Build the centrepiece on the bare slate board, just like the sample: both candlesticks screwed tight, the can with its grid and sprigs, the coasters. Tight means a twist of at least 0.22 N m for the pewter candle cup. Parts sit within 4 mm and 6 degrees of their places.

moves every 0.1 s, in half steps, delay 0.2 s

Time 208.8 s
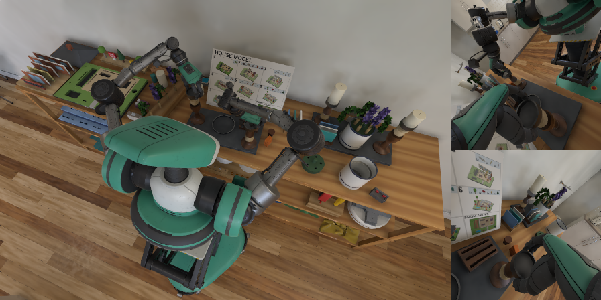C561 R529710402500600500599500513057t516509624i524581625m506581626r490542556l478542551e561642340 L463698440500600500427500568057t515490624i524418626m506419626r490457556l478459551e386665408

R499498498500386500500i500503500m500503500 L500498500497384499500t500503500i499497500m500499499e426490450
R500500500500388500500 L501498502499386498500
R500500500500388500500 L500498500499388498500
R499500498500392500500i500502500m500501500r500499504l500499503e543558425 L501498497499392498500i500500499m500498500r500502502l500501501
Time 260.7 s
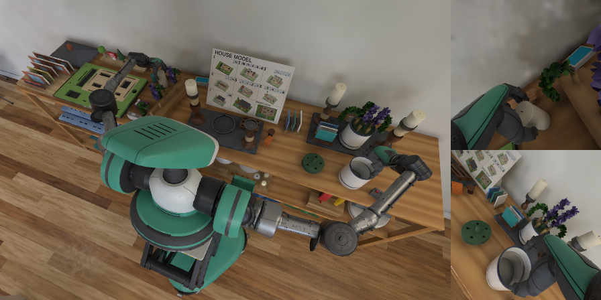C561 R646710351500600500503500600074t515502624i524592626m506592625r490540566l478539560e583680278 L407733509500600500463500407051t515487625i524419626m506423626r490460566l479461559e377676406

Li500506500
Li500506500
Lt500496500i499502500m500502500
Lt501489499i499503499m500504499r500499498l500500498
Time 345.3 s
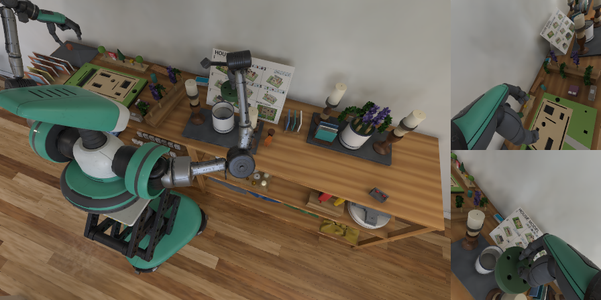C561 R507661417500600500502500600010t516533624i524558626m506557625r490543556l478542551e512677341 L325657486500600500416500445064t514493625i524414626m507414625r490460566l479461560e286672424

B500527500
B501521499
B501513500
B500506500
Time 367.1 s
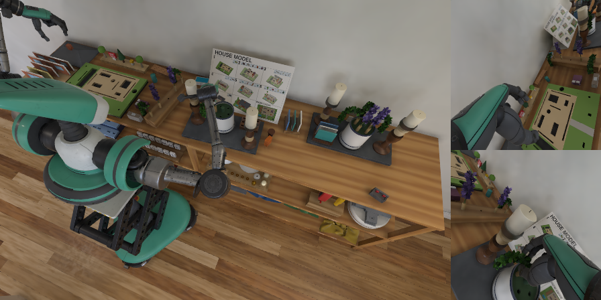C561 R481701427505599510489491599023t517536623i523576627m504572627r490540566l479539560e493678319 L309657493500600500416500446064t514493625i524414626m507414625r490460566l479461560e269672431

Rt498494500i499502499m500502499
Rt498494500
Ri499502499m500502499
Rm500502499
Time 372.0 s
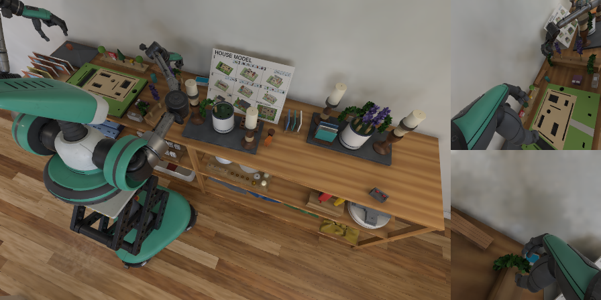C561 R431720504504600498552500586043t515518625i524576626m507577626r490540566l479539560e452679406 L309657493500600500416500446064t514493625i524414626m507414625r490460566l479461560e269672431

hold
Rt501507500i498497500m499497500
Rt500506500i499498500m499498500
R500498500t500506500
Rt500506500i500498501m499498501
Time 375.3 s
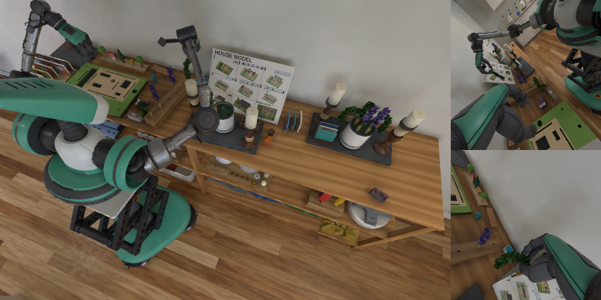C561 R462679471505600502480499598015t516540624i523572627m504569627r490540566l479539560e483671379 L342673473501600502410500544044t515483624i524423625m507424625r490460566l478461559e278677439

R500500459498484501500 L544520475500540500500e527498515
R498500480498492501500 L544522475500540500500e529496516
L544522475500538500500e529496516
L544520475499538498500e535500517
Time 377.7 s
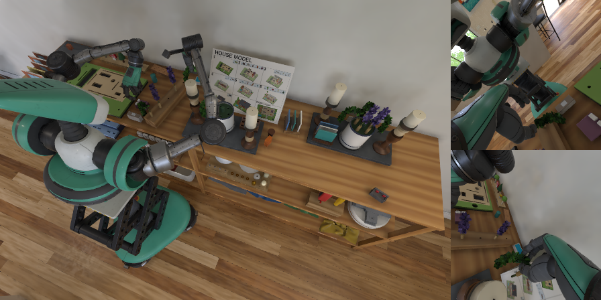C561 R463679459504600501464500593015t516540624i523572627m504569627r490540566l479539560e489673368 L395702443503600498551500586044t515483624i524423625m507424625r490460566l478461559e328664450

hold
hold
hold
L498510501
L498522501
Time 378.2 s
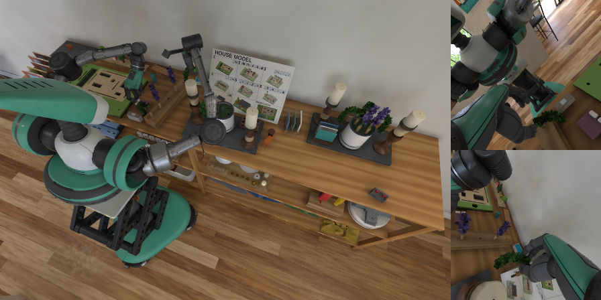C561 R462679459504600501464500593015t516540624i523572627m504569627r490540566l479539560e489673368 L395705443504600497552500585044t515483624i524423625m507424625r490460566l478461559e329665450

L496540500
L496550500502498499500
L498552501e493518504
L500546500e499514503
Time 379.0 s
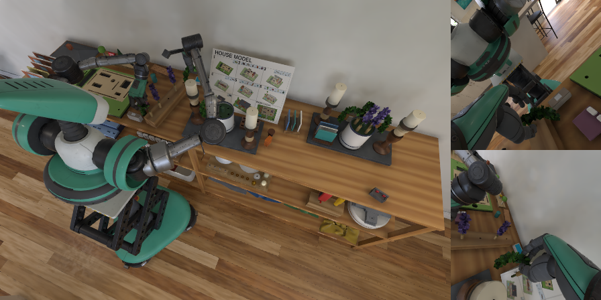C561 R463679459504600501464500593015t516540624i523572627m504569627r490540566l479539560e489673368 L395719443504600498551500586044t515483624i524423625m507424625r490460566l478461559e328671451

L500500500
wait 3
Lt500495500i498502500m499502500
Lt499496501i499502501m499502501
Lt499496501m499502501
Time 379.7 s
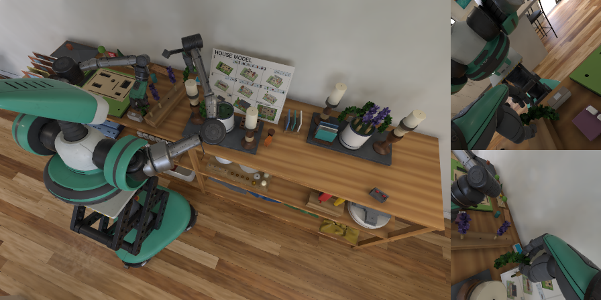C561 R462679459504600501464500593015t516540624i523572627m504569627r490540566l479539560e489673368 L395720443504600498551500586044t515483624i524423625m507424625r490460566l478461559e328672451

Lt500495500i500502500m499502500
Lt501494500i500502501m499502501
Lt501494500
Lt501494500i500502501m499502501
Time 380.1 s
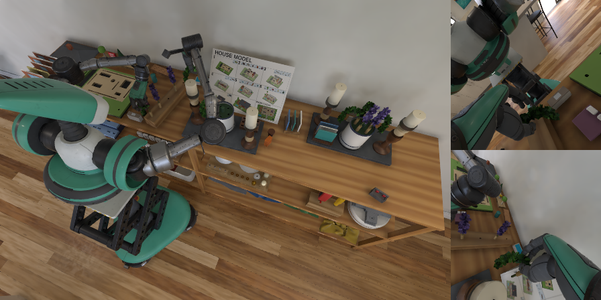C561 R462679459504600501464500593015t516540624i523572627m504569627r490540566l479539560e489673368 L395720443504600498551499586037t514478625i523426626m505426626r490460566l478461559e328672451

Lt501494499i500502500m499502500
Lt501494499i500503500m499503500
Lt501494500i500503500m499503500
Lt501495500i500503500
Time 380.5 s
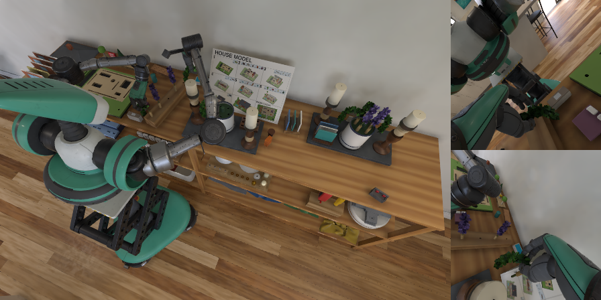C561 R462679459504600501464500593015t516540624i523572627m504569627r490540566l479539560e489673368 L395720443504600498551499586027t516470625i523428627m504428626r490460566l478461559e328672451

Lt501495500i500503500m500503500
R502498499 L500498500t501493498i500504499m500503499
R508488502500496500500 L500490500t500492498m500503499
R516476505500490500500 L500476500t499492498i499504499m500504499
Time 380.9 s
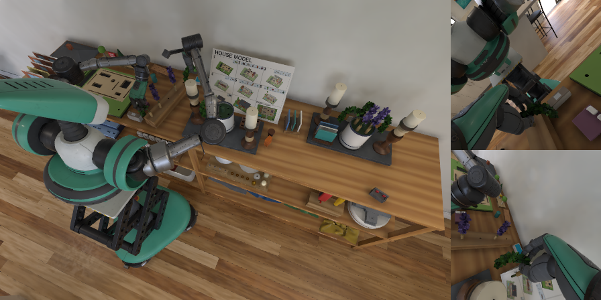C561 R462679459504600501464500593015t516540624i523572627m504569627r490540566l479539560e489673368 L395720443504600498551499586020t517465625i523430627m503431627r490460566l478461559e328672451

R529456511500484500500 L499458498t499492498
R542440513499478503500 L499442498e503474496
R552428510499472503500 L498432501500496500500t500492498e502466495
R559432499498468501500 L496430505500492500500e497468495
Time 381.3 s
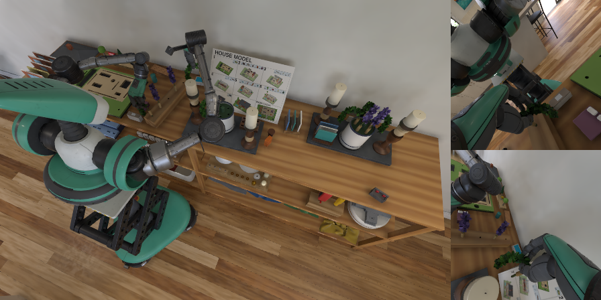C561 R466674460504600501458500591015t516540624i523572627m504569627r490540566l479539560e488671370 L395716443504600498551499586017t516463624i522431627m503432626r490460566l478461559e328671451

R561446477500466500500 L492438507500482500500e486476496
R563466453500466500500 L487448510500474500500e480478497
R562484431500468500500 L487454514500466500500
R558500415498468501500 L486460515500462500500
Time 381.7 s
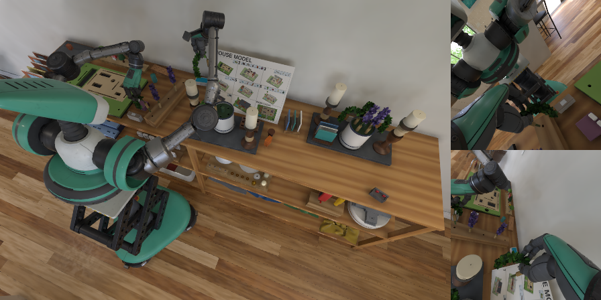C561 R478661460502600501439500579015t516540624i523572627m504569627r490540566l479539560e482663377 L394702444504600499546499589016t516462624i522431627m503432626r490460566l478461559e327664450

R548520411498468501500 L484462516498460501500
R537534410497466499500e535528448 L484462516500460500500
R523550411497466499500e537534431 L485464518500460500500e464484497
R512560411496468500500e535540428 L482462517500460500500e463482496
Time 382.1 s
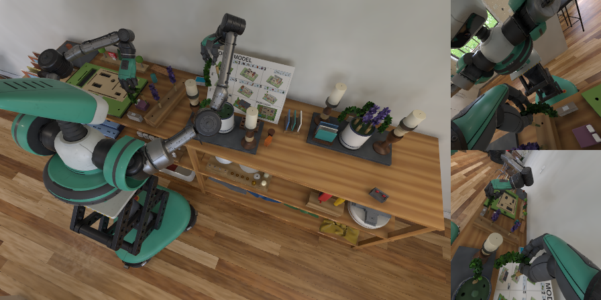C561 R489660444501600502422499563015t516540624i523572627m504569627r490540566l479539560e486664371 L391693447504600500521499598015t516462624i522431627m503432626r490460566l478461559e320661450

R505566415497468502500e528546424 L482460517499460498500e462482494
R503570420497470502500e521544428 L484462516499460498500e464486488
R501566437497476502500e515534437 L484464516500460500500
R500558454497482502500 L485462518500462500500
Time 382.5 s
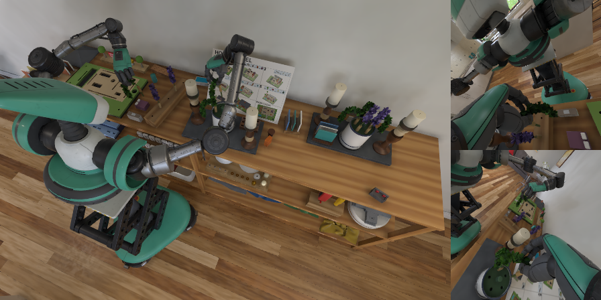C561 R493672426501600501410500543015t516540624i523572627m504569627r490540566l479539560e493672356 L388686451504600501492500600015t516462624i522431627m503432626r490460566l478461559e312658448

R500544475498490501500 L483462519500462500500
R499530489 L482462517500460500500
R498514497 L484462516500460500500
L484462516500460500500
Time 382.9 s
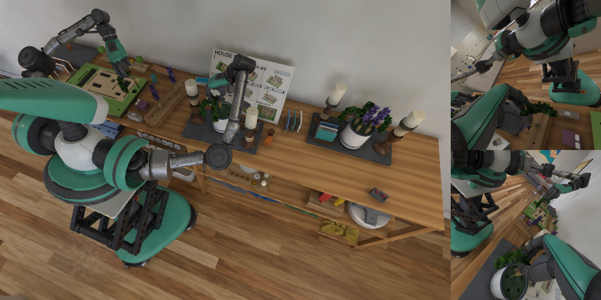C561 R493684416500600500405500530015t516540624i523572627m504569627r490540566l479539560e496677345 L384678455504600502464500593015t516462624i522431627m503432626r490460566l478461559e306655446

L483462519500460500500
L482462517500460500500e470484483
L484462516500460500500e471482482
L484462516502460499500e475484484
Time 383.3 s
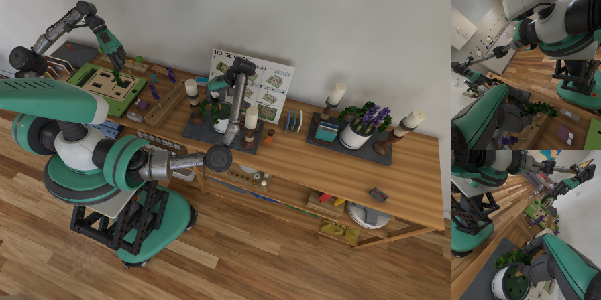C561 R493685415500600500405500530015t516540624i523572627m504569627r490540566l479539560e496678344 L381670459503600503439499579015t516462624i522431627m503432626r490460566l478461559e299653444

R500498500 L485462518502460499500e475488484
L484464516499460498500e477486483
L484462516499460498500
L484462516500462500500
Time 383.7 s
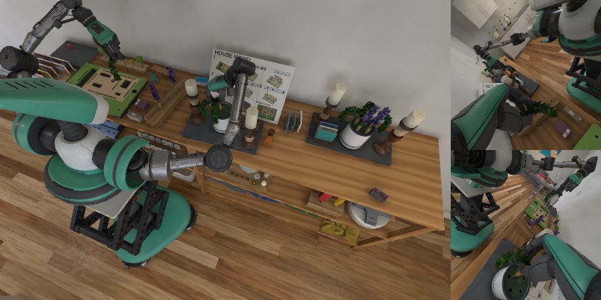C561 R493685415500600500405500530015t516540624i523572627m504569627r490540566l479539560e496678344 L378662462502600504418499558015t516462624i522431627m503432626r490460566l478461559e294650441

L485462518500462500500
L485462518500460500500
L482462517500460500500
L484462516500460500500e487482482
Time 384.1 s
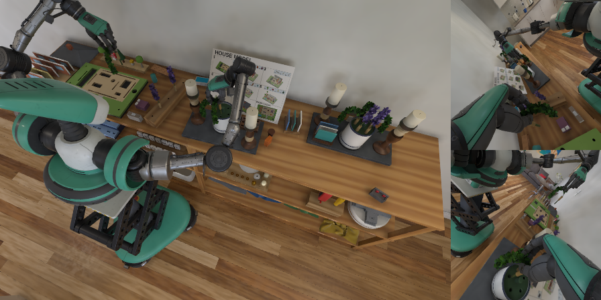C561 R493685415500600500405500530015t516540624i523572627m504569627r490540566l479539560e496678344 L375655466501600504406500533015t516462624i522431627m503432626r490460566l478461559e290647437

L486464515500462500500e492478482
L487468514500468500500e497480486
L490478510500476500500
L494486506500484500500
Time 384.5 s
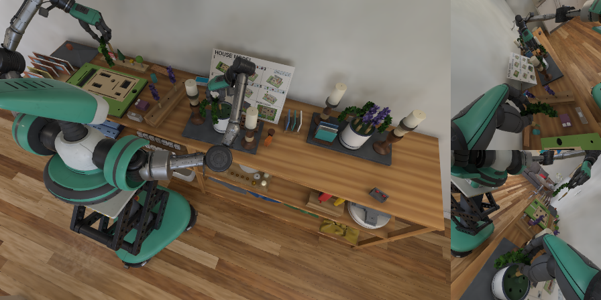C561 R493685415500600500405500530015t516540624i523572627m504569627r490540566l479539560e496678344 L371647470500600504400500504015t516462624i522431627m503432626r490460566l478461559e288643434

L497492502
hold
L500500500503500501500
L500500500
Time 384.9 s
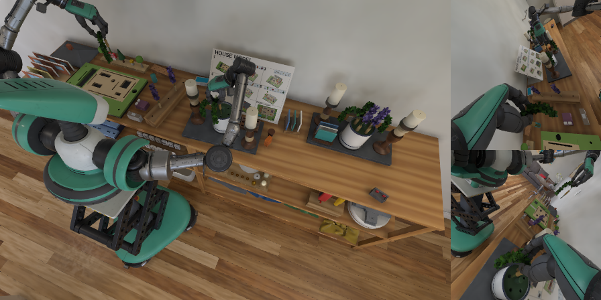C561 R493685415500600500405500530015t516540624i523572627m504569627r490540566l479539560e496678344 L370644471500600504400500492015t516462624i522431627m503432626r490460566l478461559e287642432

L500500500500500500500
R500500500500498500500
R503502498499494503500
R505506497501490506500
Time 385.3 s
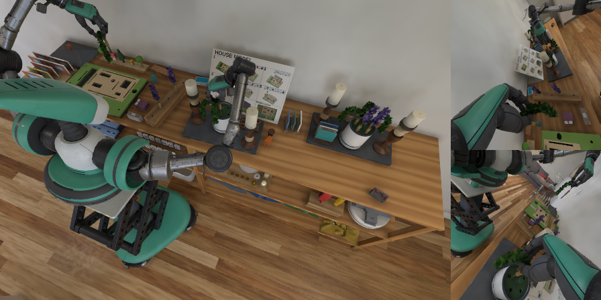C561 R493685415500600500405500530015t516540624i523572627m504569627r490540566l479539560e496678344 L370644471499600505400500491015t516462624i522431627m503432626r490460566l478461559e287642432

R508512498502486508500
R508516498502484508500 L499498498
R506514499
R502510499
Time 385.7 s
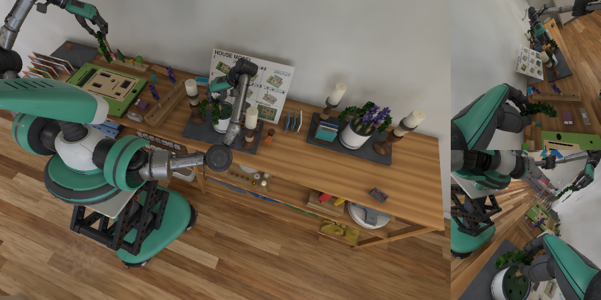C561 R494687415496600501403496524015t516540624i523572627m504569627r490540566l479539560e496679345 L370644471499600504400500492015t516462624i522431627m503432626r490460566l478461559e287642433

hold
hold
hold
R500502500 L500500500
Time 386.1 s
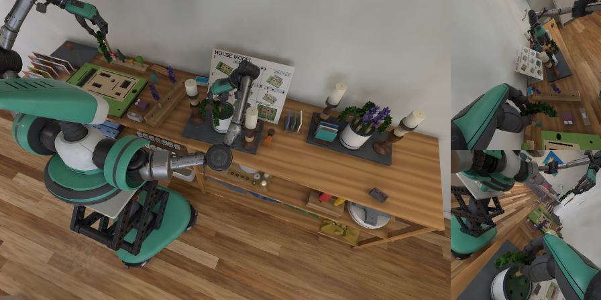C561 R494689415494600501402494520015t516540624i523572627m504569627r490540566l479539560e496680345 L370644471499600504400500492015t516462624i522431627m503432626r490460566l478461559e287642432

hold
R499506498
R499508498
R500510500
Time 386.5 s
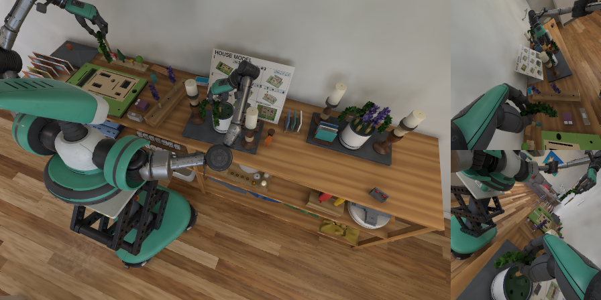C561 R494690415494600501402494520015t516540624i523572627m504569627r490540566l479539560e496680345 L370644471499600504400500492015t516462624i522431627m503432626r490460566l478461559e287642432

R500506500
R500504500
hold
hold
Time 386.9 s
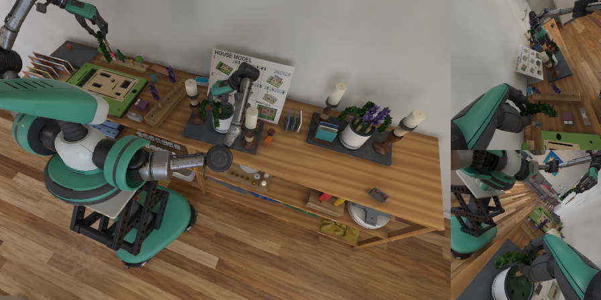C561 R494691415494600501402494520015t516540624i523572627m504569627r490540566l479539560e496680345 L370644471499600504400500492015t516462624i522431627m503432626r490460566l478461559e287642432

hold
R499506498501498502500
R501514497
R503526498502500503500
R503532496504500503500
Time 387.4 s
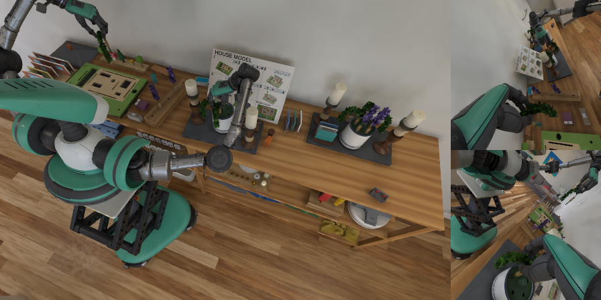C561 R494693415493600501402493519015t516540624i523572627m504569627r490540566l479539560e496681344 L370644471499600504400500492015t516462624i522431627m503432626r490460566l478461559e287642432

R502530495504500503500
R502522495504500500500
R501514497504500500500
R499508498
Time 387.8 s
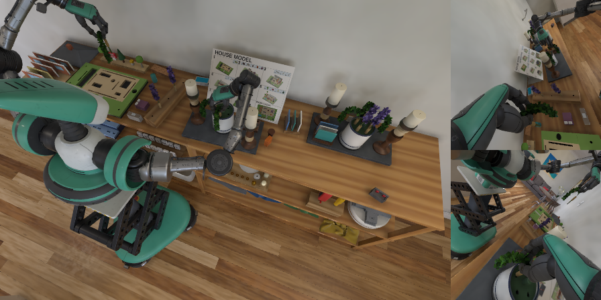C561 R495699414492600503402491519015t516540624i523572627m504569627r490540566l479539560e496682341 L370644471499600504400500492015t516462624i522431627m503432626r490460566l478461559e287642432

R499504498
hold
hold
hold
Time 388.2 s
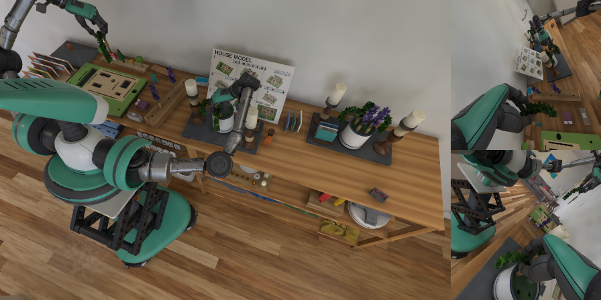C561 R495700414492600505402491519015t516540624i523572627m504569627r490540566l479539560e496683339 L370644471499600504400500492015t516462624i522431627m503432626r490460566l478461559e287642432

Rt500498499i500504500m500502499
Rt501498499
Rt502498499i499505500m500502499
Rt501497499i500504500m501504500
Rt500495500i501504500m501504501
Rt498494501i501503500m500504501
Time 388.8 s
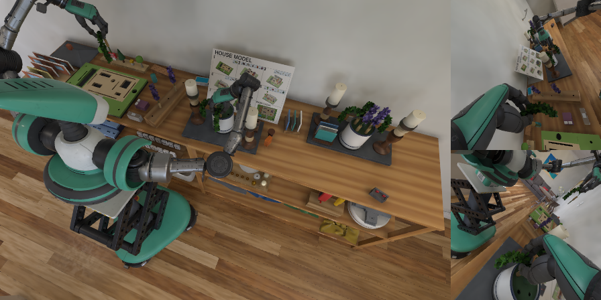C561 R495700414492600505402491519020t517539623i523576627m504571626r490540566l479539560e496683339 L370644471499600504400500492015t516462624i522431627m503432626r490460566l478461559e287642432

Rt497492501i499502499m500503500
Rt497492501i499502499
Ri499502500m500502500
Ri499502499m500501499
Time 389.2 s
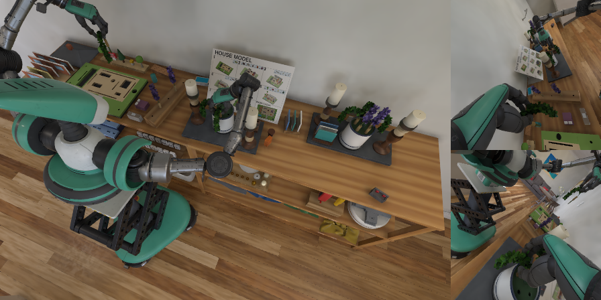C561 R495700414492600505402491519030t516532623i523579627m504576627r490540566l479539560e496683339 L370644471499600504400500492015t516462624i522431627m503432626r490460566l478461559e287642432

Rt499499500
Ri499502499
Rt501494501i502499500m502497500
R500498500i502492500m502495500
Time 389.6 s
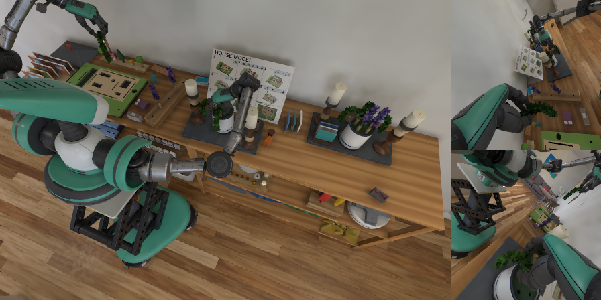C561 R495700414492600505402491519037t514527624i522581626m504578625r490540566l479539560e496683339 L370644471499600504400500492015t516462624i522431627m503432626r490460566l478461559e287642432

R500496500i502490500
R500488500t501502500i501500500m500499500
R500480500t500499500i500499500m500499500
R498462501t500499500i500498500
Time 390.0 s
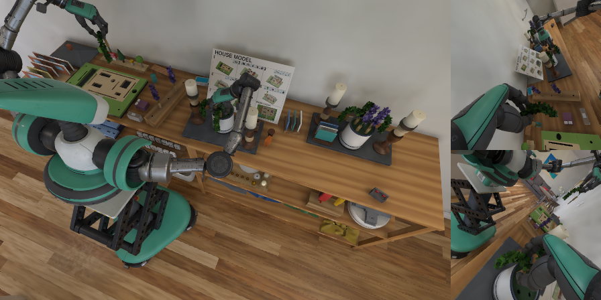C561 R495700414492600505402491519038t515522625i523575625m506573625r490540566l479539560e496683339 L370644471499600504400500492015t516462624i522431627m503432626r490460566l478461559e287642432

R498450501500502500500e500486516
R496448509500510500500i500497500e500482516
R495458519497516499500
R492476530497524499500
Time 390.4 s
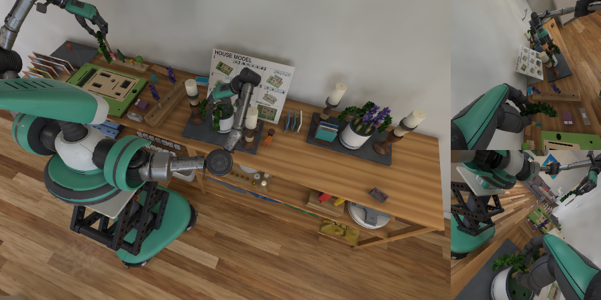C561 R495693414492600505402491519037t515521625i524573626m506573625r490540566l479539560e496681341 L370644471499600504400500492015t516462624i522431627m503432626r490460566l478461559e287642432

R490492540497532499500
R491504544496538497500
R489506545496538500500
R488506544496538500500
